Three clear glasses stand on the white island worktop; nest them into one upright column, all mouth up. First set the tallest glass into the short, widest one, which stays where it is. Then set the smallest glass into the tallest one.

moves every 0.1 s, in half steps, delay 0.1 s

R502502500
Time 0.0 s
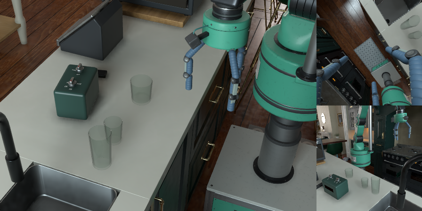C540 R548662459501599490403503524128e616560571

R489502509
R469502526498502502500
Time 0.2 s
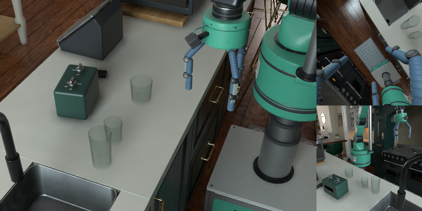C540 R548662459501599490403503524128e616560571

R445500545495500509500
R426500559492496515500
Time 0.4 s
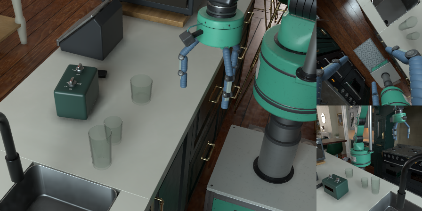C540 R545662462501599490403503525128e615560572

R421498564488488522500
R423502560487482526500
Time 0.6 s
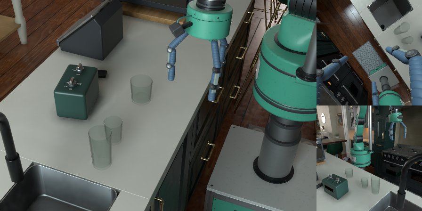C540 R535662469495599486403498523128e615558577

R428500555489478529500
R430500553490478531500
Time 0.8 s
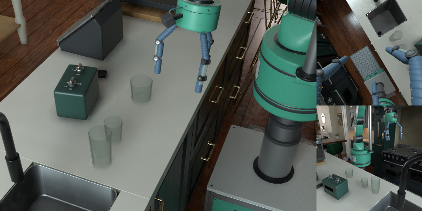C540 R527662475487597480402490516128e616556583

R428502553490478531500
R430506555490478531500
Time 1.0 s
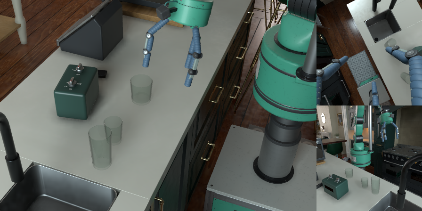C540 R519662480479595475402480508128e618554588

R430512551492478533500
R429520549494478533500
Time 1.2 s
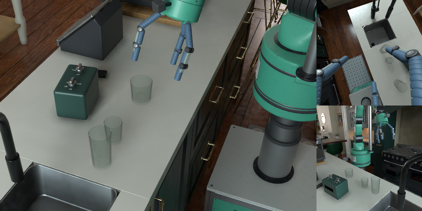C540 R512663486471591470405470501128e619553593

R433528544496480535500
R434538540498480534500
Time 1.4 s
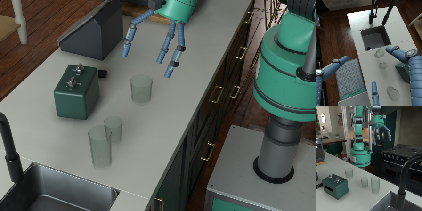C540 R504665491464587465409460495128e619552596

R441548531500480534500
R447556525500482534500
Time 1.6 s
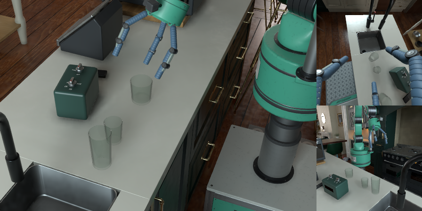C540 R498669495457582462415449488128e619552598

R454564518500482536500
R463566512502480536500
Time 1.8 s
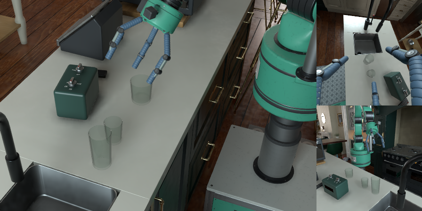C540 R492675498450576459422440483128e617553598

R470566506502482534500
R476566501504484530500
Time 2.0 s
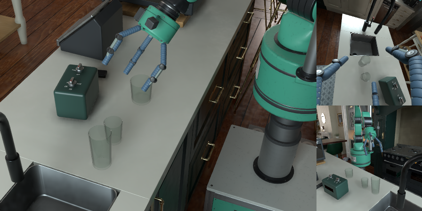C540 R489679498446572457429433478128e614555597

R481570494506484530500
R483582490506486530500
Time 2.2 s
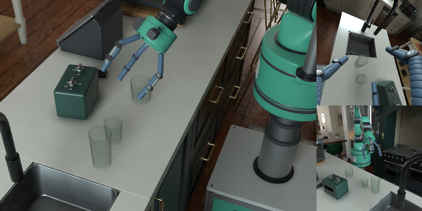C540 R485687499440565453440425472128e610558595

R484592488503488526500
R488586487502492518500
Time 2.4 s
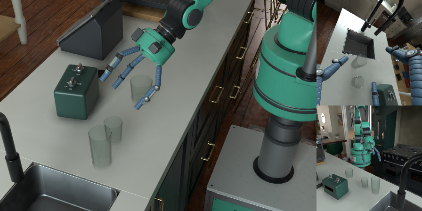C540 R483696498437560451449420468128e606562591

R493574489501494510500e445540462
R495556491e456530471
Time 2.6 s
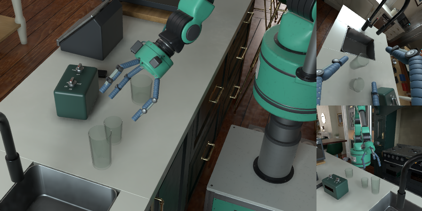C540 R482703497435558450453418466128e600566587

R497536492e469522479
R502520498e482516488
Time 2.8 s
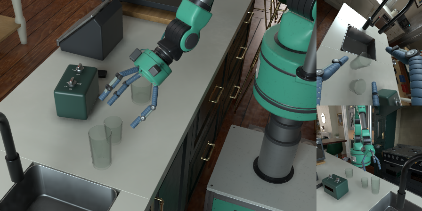C540 R481709496435557450455418465128e596569584

Re491508495
hold
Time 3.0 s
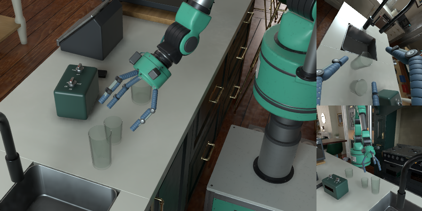C540 R481711496435556450455417466128e595570583

R502502498
R497506494
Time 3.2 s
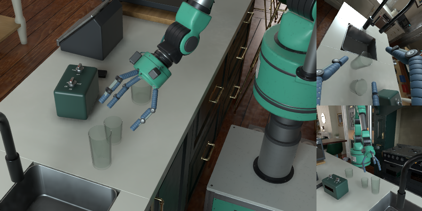C540 R481711496435556450455417466128e595570583

R486518488
R475532477
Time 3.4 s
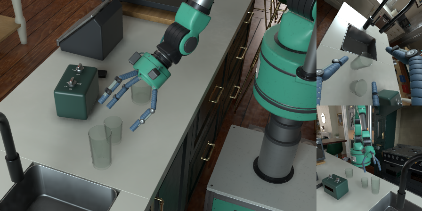C540 R480711496435556450455417466128e594571583

R466540470
R466540468500500502487
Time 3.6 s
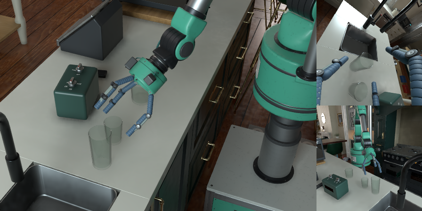C540 R477715493435557450455418466128e591573580

R468538472
R473534475500500500474
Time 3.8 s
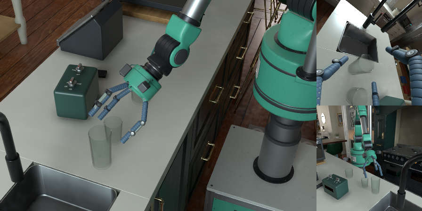C540 R473719490435557450455418465128e587577577

R478528481
R482522484500500500464
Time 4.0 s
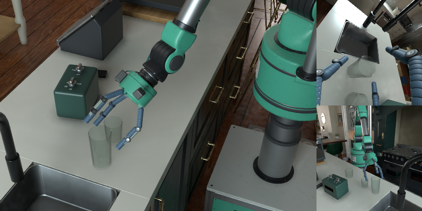C540 R470723487435557450455418465125e584581574

R488518487
R491510491
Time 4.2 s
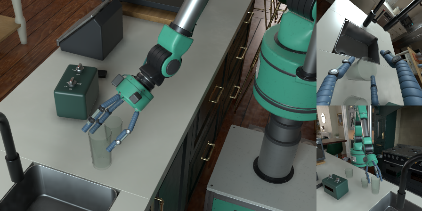C540 R468725486435557450455418465094e582583573

hold
hold
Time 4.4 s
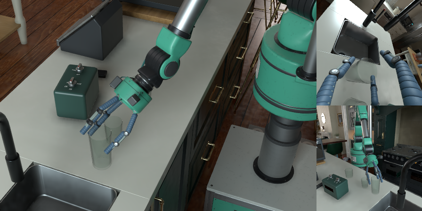C540 R467726485435557450455418465092e581584572

R504498500498500502482
hold
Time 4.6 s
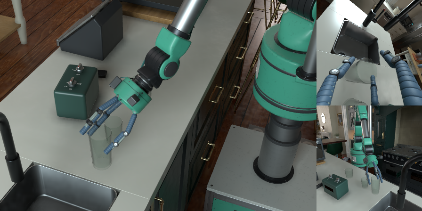C540 R467726485435557450455418465092e580585572

hold
R502502500
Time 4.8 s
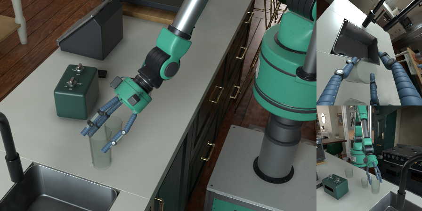C540 R467726485435556449456417466077e580585572

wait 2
R502480500502500500490
R502456500
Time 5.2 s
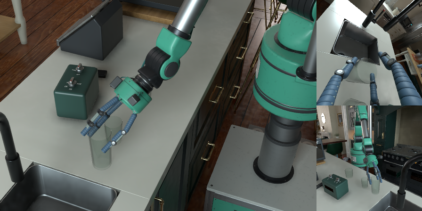C540 R467726485435556449455417466077e580585572

R505422505
R510406517500502500500
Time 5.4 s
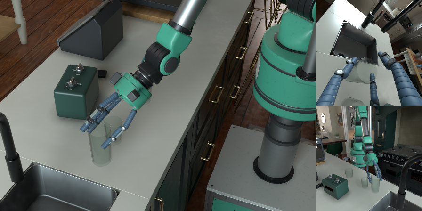C540 R467720485435557450455418465077e582582573

R514402535498504500500
R521410554500504500500
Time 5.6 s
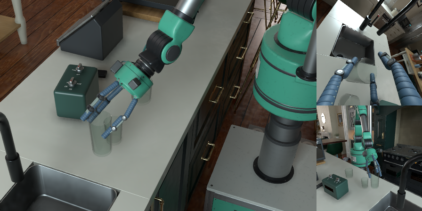C540 R468710488434557450455418466077e586577577

R525434576500506500500
R531454589500508500500
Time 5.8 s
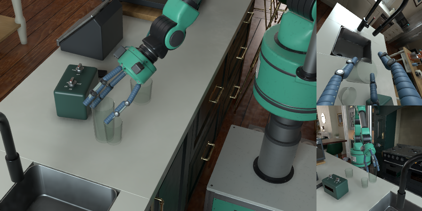C540 R470702494434557451455418466077e592571582

R536478598500510500500
R536492602500510500500
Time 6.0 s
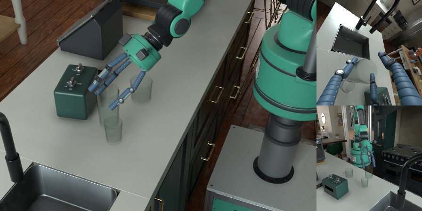C540 R473698503432556453454417468077e597566588

R537500604500510500500
R535500605502510500500
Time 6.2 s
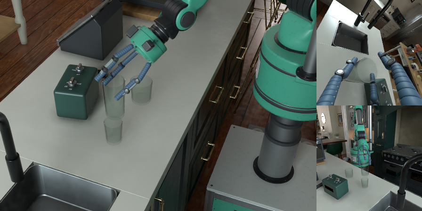C540 R477697514431556455452417470077e602563594

R537502604502512500500
R535504605502512500500
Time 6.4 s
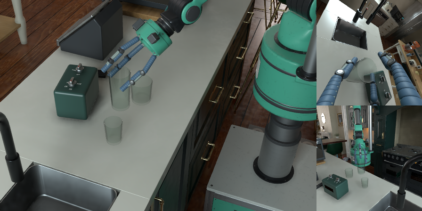C540 R479697522430556456452417471077e606560599

R537502604500512500500
R537502606500512500500
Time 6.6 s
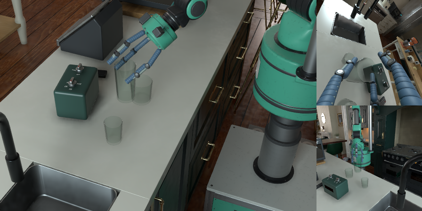C540 R483697535428556460451417473077e610558603

R537502604500514500500
R534502599502514500500
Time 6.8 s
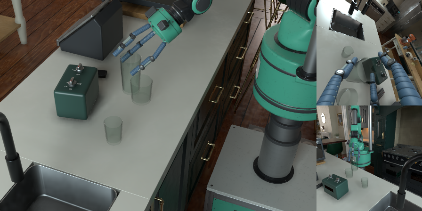C540 R486697544427556462450417475077e614557608

R528502585502512500500
R525502572502510500500
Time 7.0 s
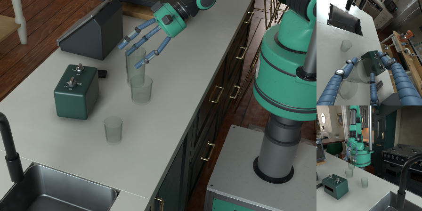C540 R490698556425556466448417477077e618555612

R519502554500508500500
R515500539500508500500
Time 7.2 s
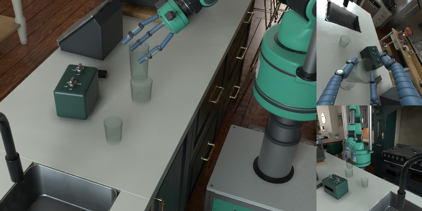C540 R492698563424556468448417478077e621554615

R508502519
R505502505
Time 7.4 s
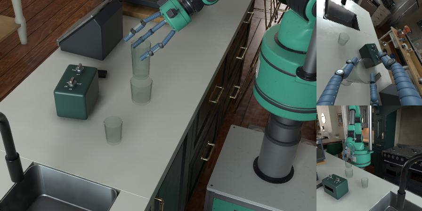C540 R493698566423556470447417480077e623554616

hold
hold
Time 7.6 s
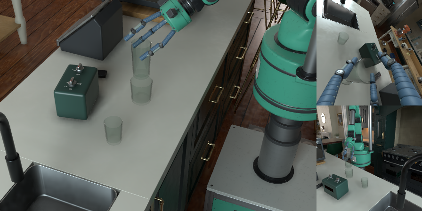C540 R493698567423557471447418480077e623554616

hold
hold
hold
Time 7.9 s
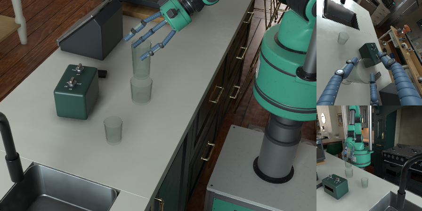C540 R494698567423557470447417480077e623554616

hold
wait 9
R502520500
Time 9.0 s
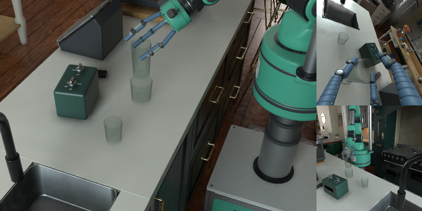C540 R494698567423557470447417480077e623554616

R502542500
R502560500
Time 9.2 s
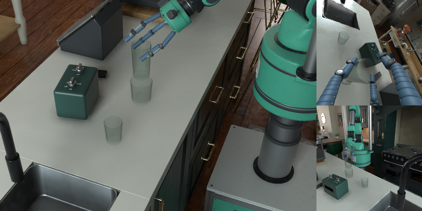C540 R494701567423557471447418480077e622554616

R502562500
R504562500
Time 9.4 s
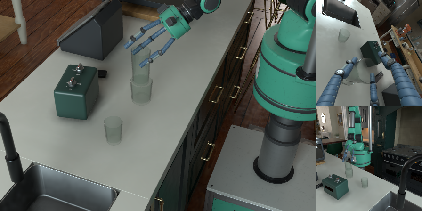C540 R493707567423556470447417480077e617556614

R504556500
R504548500
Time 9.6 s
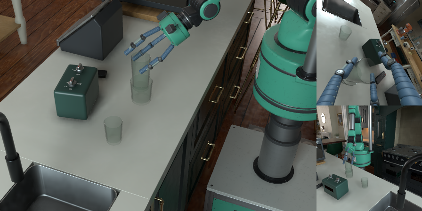C540 R493713567423556470447417480077e612559612

R504540500
R502534500
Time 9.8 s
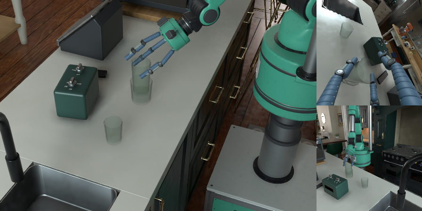C540 R493718567423556470447417480077e607562610

R504528500
R504518500
